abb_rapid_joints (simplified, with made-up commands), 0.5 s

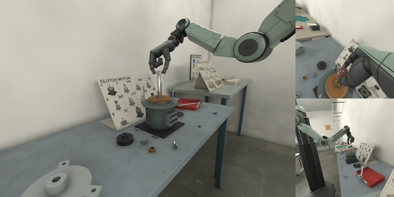R joints -62 37 82 37 -97 -21, 240 620 302, -34 -7 -94, -21 98 0, 19, tips 20 29 149, 21 79 150, 8 54 78, -13 51 69. Torso joints 705. Base. Camera -434 366 337, 88 42 -24, 42 -91 -4
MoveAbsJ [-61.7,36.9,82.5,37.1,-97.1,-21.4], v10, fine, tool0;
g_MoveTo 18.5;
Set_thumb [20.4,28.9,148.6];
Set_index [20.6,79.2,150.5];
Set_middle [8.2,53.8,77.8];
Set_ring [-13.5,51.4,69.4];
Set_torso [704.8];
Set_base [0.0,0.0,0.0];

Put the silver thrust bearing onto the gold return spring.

MoveAbsJ [-61.7,36.4,81.7,36.9,-96.0,-22.2], v20, fine, tool0;
g_MoveTo 3.6;
Set_thumb [21.4,34.7,147.4];
Set_index [21.4,72.8,149.2];
Set_middle [8.2,53.9,77.5];
Set_ring [-13.5,51.3,69.0];
